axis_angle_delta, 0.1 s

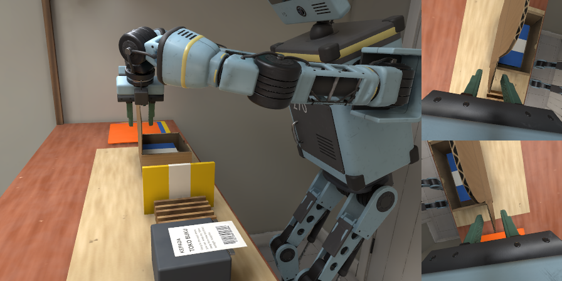R 649 -197 187, 0 24 -97, 100 1 1, 38. L 648 65 186, 1 -38 -93, -100 0 0, 40. Base. Camera 680 895 385, -25 -92 -29, -97 26 3

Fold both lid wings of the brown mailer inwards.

right position: 0.0 0.0 0.0; rotation: -0.13 -0.65 -0.75 0.1; gripper: 0.3
left position: 0.0 0.0 0.1; rotation: 0.23 -0.97 0.00 0.1; gripper: 0.0
base: 0.0 0.0 0.0
